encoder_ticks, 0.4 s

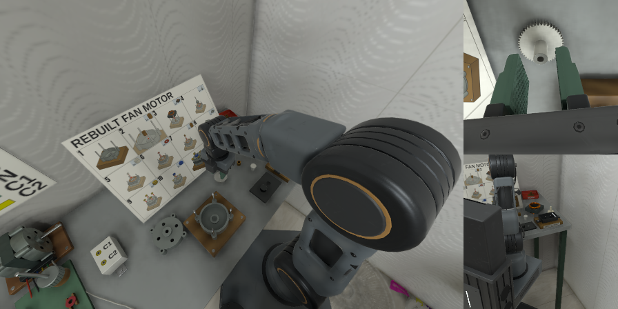R joints -39 4 122 0 54 69, 335 223 49, 1 0 -100, -50 -87 -1, 30. Torso joints 350. Base. Camera 15 169 551, 62 2 -79, 4 -100 0
1602,2093,3432,2046,2662,2838,30,350,0,0,2048

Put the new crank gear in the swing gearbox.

1609,2118,3447,2050,2622,2826,30,350,0,0,2048
